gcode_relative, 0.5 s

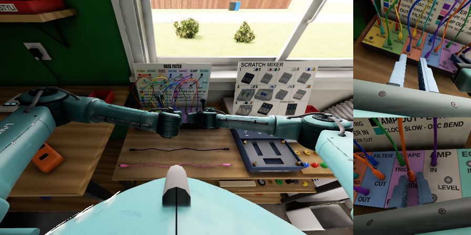R 600 -88 78, 77 21 -61, 26 -97 0, 17. L 488 52 180, 77 14 -62, 16 -99 -4, 21. Base. Head 0 46. Camera 110 0 559, 70 0 -72, 0 -100 0

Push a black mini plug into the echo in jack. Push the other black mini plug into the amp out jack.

T1 G91 G1 X-68.4 Y-20.9 Z36.3 A-7.7 B6.3 C4.6 S21.4
T2 G91 G1 X-12.4 Y26.7 Z-18.7 A9.3 B13.6 C-9.7 S21.3
